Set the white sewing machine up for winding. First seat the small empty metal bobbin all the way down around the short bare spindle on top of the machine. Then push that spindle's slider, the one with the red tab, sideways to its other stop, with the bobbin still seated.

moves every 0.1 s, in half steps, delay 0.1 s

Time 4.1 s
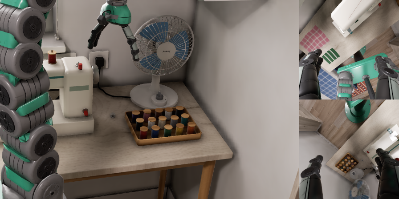C531 R489662585500600500411500545126t500425646i512574647m488574647e451590535 L388668607500600500589500455126t500575645i512426647m488426647e357593552

hold
Re493500504
Re484502512
Re476504519
Re475506521
Re475508521
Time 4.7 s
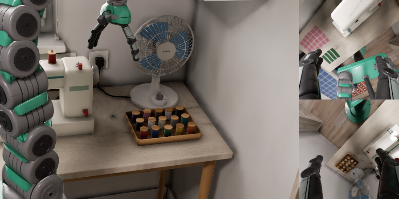C531 R489663585500600500411500545126t500425646i512574647m488574647e447590538 L388668607500600500589500455126t500575645i512426647m488426647e357593552

Re476508523
Re476510523
Re481510523
Re481510523
Re482512525
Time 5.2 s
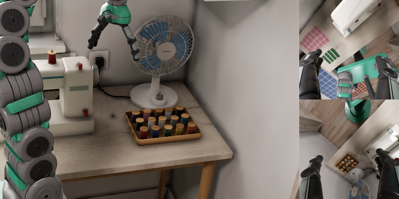C531 R489662585500600500411500545126t500425646i512574647m488574647e441593544 L388668607500600500589500455126t500575645i512426647m488426647e357593552

Re482512525
Rt500501500i500499500m500499500e485514525
R501504506500494500500t500507500i500494500m500494500
R499512514500484500500t500512500i500488500m500488500
R498528529500476500500t500511500i500489500m500489500
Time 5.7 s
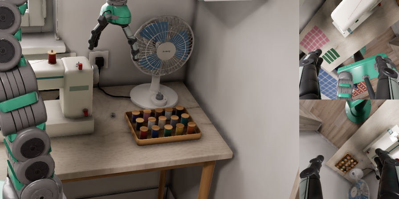C531 R489664586500600500408500540118t500432646i512567647m488567647e438595549 L388668607500600500589500455126t500575645i512426647m488426647e357593552

R500544544500474500500t500509499i500490499m500490499
R502560559500472500500t500507500i500489500m500489500
R503572568500470500500t500505500i500489500m500489500
R508576572502470499500t500506500i500488500m500488500
R510580573503468501500t500506500i500489500m500489500
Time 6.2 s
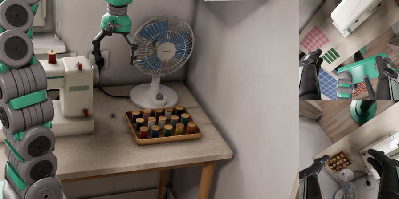C531 R490679601500600499401500516090t500443646i512550647m488550647e444601559 L388668607500600500589500455126t500575645i512426647m488426647e357593552

R513580574503466501500t500507500i500489500m500489500
R513580574502464499500t500508500i500488500m500488500e533538560
R516580574502462499500t500509500i500488500m500488500e532542562
R515580573502462499500t500509500i500490500m500490500
R515582573502462499500t500509500i500495500m500495500
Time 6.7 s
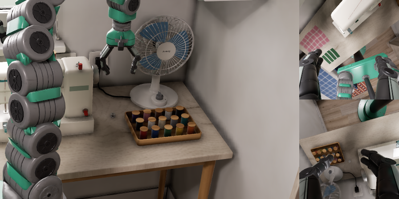C531 R494700620499600498401499484061t500455646i512534647m488534647e455611576 L388668607500600500589500455126t500575645i512426647m488426647e357593552

R513582574503460498500t500509500i500496500m500496500
R512582572504460500500t500511500i500498500m500498500
R510580576504460500500t500505499i500494499m500494499
R507580575503460501500t500501500i500499500m500499500
R501578576502460499500t500502500i500501500m500501500
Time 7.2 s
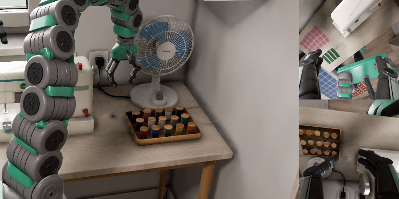C531 R496720639499600499413499450045t500466645i512528646m488528646e465624592 L388668607500600500589500455126t500575645i512426647m488426647e357593552

R498580575503460498500t500503500i500502500m500502500
R493580576504460500500
R490580573503462501500
R485580574503464501500
R479582570503464498500e504576554
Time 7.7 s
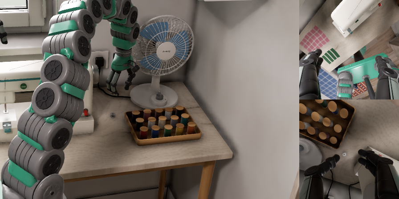C531 R494741659499600499435499424044t500469645i512530647m488530647e472641609 L388668607500600500589500455126t500575645i512426647m488426647e357593552

R476584565503464498500e501582546
R478570550504470500500
R484556532503478501500
R489540520503484501500
R492536518503486501500e510542506
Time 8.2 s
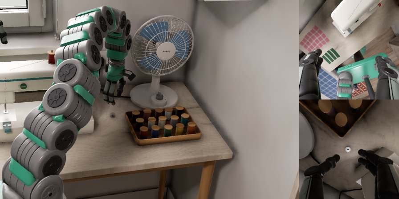C531 R490757671500600499455499410044t500469645i512530647m488530647e472657618 L388668607500600500589500455126t500575645i512426647m488426647e357593552

R495536515503482501500e519556493
R494538510502478499500e530564485
R495532503501474502500e537560480 L500500500
R496520500501476502500e542552477
R500508500502482503500e537538480
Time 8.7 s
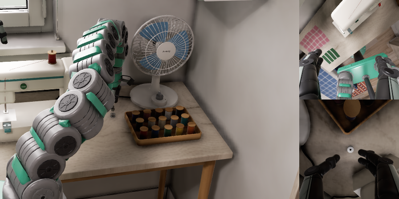C531 R488765673501600499473500404044t500469645i512530647m488530647e480671615 L388668607500600500589500455126t500575645i512426647m488426647e357593552

R500504500e521520488 L500500500
R502502499501498502500e510508494
Re503502498
R501500502
hold
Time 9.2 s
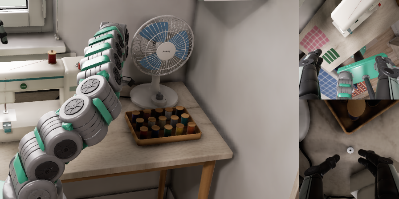C531 R488766673500600500477500403044t500469645i512530647m488530647e482674614 L388668607500600500589500455126t500575645i512426647m488426647e357593552

R500500500
hold
hold
R500508500500502500500t500505500i500495500m500495500
R502518496500504500500e493502504
R502530496500506500500t500505500i500495500m500495500e489504509
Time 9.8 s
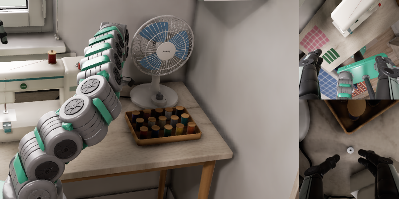C531 R488767673500600500476500403040t500471645i512528647m488528647e482674614 L388668607500600500589500455126t500575645i512426647m488426647e357593552

R504538495500508500500t500501500i500499500m500499500e490510511
R502536496500508500500t500508498i500494499m500494499e492510510
R502524499t500502500i500498500m500498500e489504509
R499514498499504498500t500506498i500495499m500495499
R499504498499502498500t500511497i500491498m500491498
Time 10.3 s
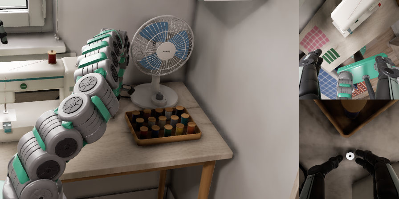C531 R489775672499600500471500404028t500477645i512522646m488522646e480676617 L388668607500600500589500455126t500575645i512426647m488426647e357593552

Rt500498501i500501501m500501501
Rt500495502i500503501m500503501
hold
Rt500500501i500499500m500499500
Rt500505500i500495500m500495500
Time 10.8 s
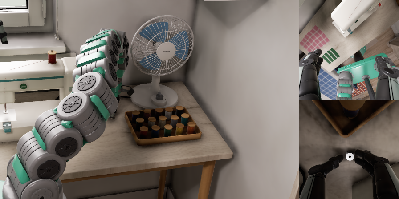C531 R489775672500600500471500404028t500477646i512522646m488522646e480676617 L388668607500600500589500455126t500575645i512426647m488426647e357593552

hold
Rt500505500i500495500m500495500
Rt500505500i500495500m500495500
Rt500505500i500495500m500495500
Rt500505500i500495500m500495500
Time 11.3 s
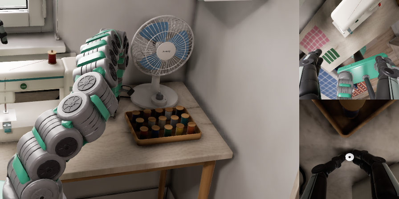C531 R489775672500600500471500404013t500484646i512515647m488515647e480676617 L388668607500600500589500455126t500575645i512426647m488426647e357593552

Rt500501500i500495500m500499500
Rt500503498i500498499m500498499
Rt500507497i500496498m500495498
Rt500511496i500494497m500493497
Rt500510496
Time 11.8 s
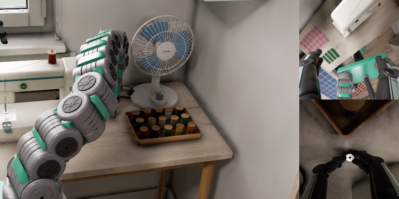C531 R489775672500600500471500404010t500486645i512513646m488514646e480676617 L388668607500600500589500455126t500575645i512426647m488426647e357593552

Ri500493497m500492497
hold
hold
R500490500
R500476500
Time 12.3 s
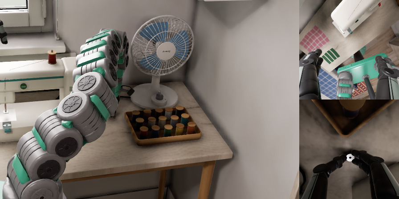C531 R489774672500600500471500404010t500486645i512513646m488513646e480675617 L388668607500600500589500455126t500575645i512426647m488426647e357593552

R501452497
R500432493500502500500
R506414487500510500500
R516404484500518500500
R526396478498524501500
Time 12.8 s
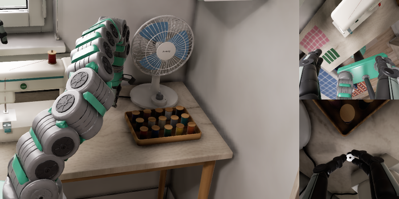C531 R490756670501600501464501407010t500486645i512513646m488513646e477662612 L388668607500600500589500455126t500575645i512426647m488426647e357593552

R530398476498526501500
R525396476498530501500
R514396476498532501500
R498394473497534499500
R482398473497534499500
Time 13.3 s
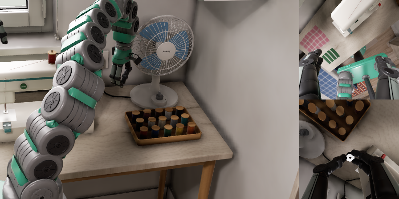C531 R495729663500600501441501419010t500486645i512513646m488513646e473643605 L388668607500600500589500455126t500575645i512426647m488426647e357593552

R465404476498536501500
R448408475497536502500
R432420475496536500500
R422428478497534499500
R412440480498534501500
